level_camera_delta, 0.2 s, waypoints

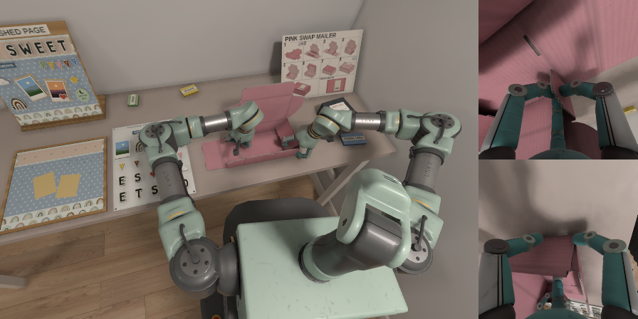R 280 788 558, -19 95 23, -52 11 -85, 55, tips 0 -36 143, 29 17 143, -33 18 142. L 50 789 577, -7 96 29, -96 1 -27, 0, tips 0 9 131, 4 -5 132, -6 -5 132. Base. Camera 822, 6 85 52, 100 -7 0

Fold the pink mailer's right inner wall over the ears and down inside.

R505505500498487495485t500500500i499499499m506499499 L496516495498500501511t500483488i482514480m520514479 B500500500
